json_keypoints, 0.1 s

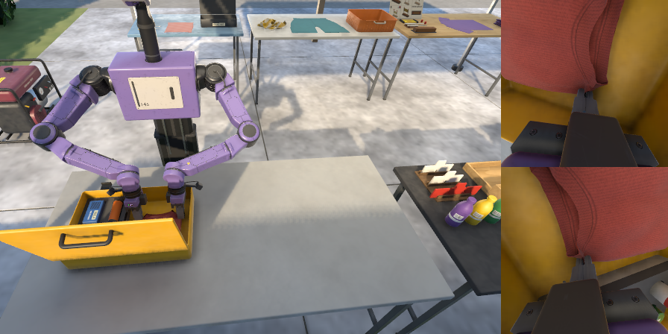R 482 -109 24, 26 0 -97, 97 -2 26, 3. L 482 65 25, 26 -1 -97, -97 2 -26, 3. Base. Camera 1203 246 999, -71 11 -70, 12 99 3
{"right": {"points": [450.7, -108.0, 139.8, 470.5, -108.4, 20.9, 492.9, -108.8, 26.9]}, "left": {"points": [450.7, 65.5, 140.7, 470.3, 64.9, 21.7, 492.7, 64.5, 27.7]}, "base": [0.0, 0.0, 0.000]}

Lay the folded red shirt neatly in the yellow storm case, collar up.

{"right": {"points": [452.9, -108.2, 136.9, 470.8, -108.7, 17.6, 495.6, -109.2, 24.0]}, "left": {"points": [453.6, 65.6, 137.6, 471.9, 65.2, 18.4, 496.3, 64.7, 24.8]}}
